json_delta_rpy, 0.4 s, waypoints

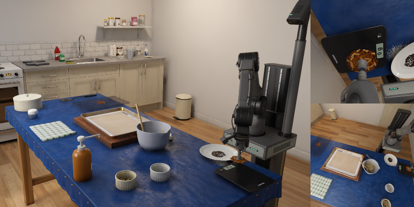R 488 235 941, 0 0 -100, 0 -100 0, 0. Base. Camera 1515 951 1538, -59 -76 -28, -80 61 2

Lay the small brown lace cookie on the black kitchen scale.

{"arm": {"position": {"x": -13.2, "y": 37.0, "z": -54.2}, "rotation": {"roll": 0.2, "pitch": -0.1, "yaw": 0.0}}}
